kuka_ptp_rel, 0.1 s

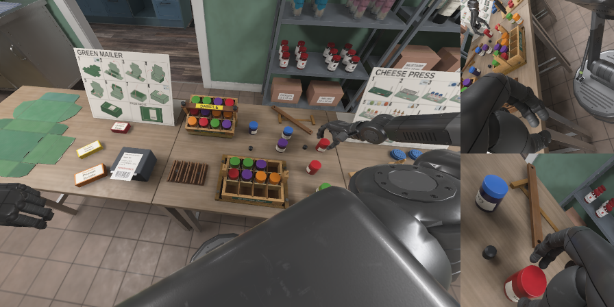R joints 58 103 -105 98 70 -5 24, 274 -602 876, 3 -1 -100, 98 -19 3, 46, tips 16 16 125, 24 77 125, 7 78 126, -10 41 66, -22 40 59. L joints 115 75 -122 105 -48 77 90, 333 319 1048, 0 0 -100, 33 94 0, 10, tips 15 -34 125, 24 -60 125, 6 -59 125, -10 -40 66, -21 -39 59. Torso joints 379. Base. Head -27 56. Camera 53 -33 1459, 50 -25 -83, -45 -89 0

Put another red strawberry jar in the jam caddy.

R: GRIP(42.5)
R: SET_thumb({thumb_x -0.9, thumb_y 2.7, thumb_z 0.0})
R: SET_index({index_x 0.0, index_y -3.5, index_z 0.0})
R: SET_middle({middle_x 0.0, middle_y -4.5, middle_z 0.1})
L: GRIP(10.3)
